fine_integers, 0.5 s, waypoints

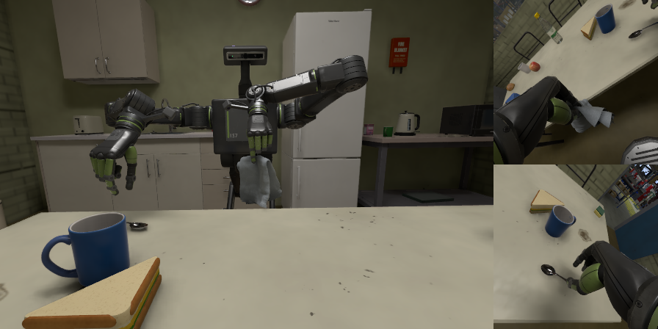R 583 -244 849, 0 1 -100, 99 -15 0, 14, tips 15 26 124, 15 68 125, 6 43 74, -10 40 66, -22 39 59. L 383 55 883, 0 0 -100, -100 -8 0, 0, tips 10 -37 124, 17 -50 125, 7 -45 63, -10 -43 55, -22 -42 51. Camera 1056 93 989, -98 -9 -18, -9 100 -2
58308,-24395,84885,-23840,-20401,-62,1430,1497,2628,12438,1527,6786,12512,649,4330,7388,-1014,4016,6583,-2167,3898,5915,38269,5549,88310,-23042,21332,5,0,998,-3708,12439,1716,-4951,12508,659,-4467,6271,-983,-4281,5550,-2196,-4182,5057

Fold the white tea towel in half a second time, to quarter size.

58310,-24393,84880,-23843,-20408,-55,1457,1493,2641,12438,1561,6820,12542,644,4350,7353,-1019,4007,6584,-2102,3915,5900,41770,5808,82844,-23083,21357,-57,55,1660,-5350,11922,1925,-3438,11909,659,-4468,6309,-993,-4278,5553,-2134,-4121,5112
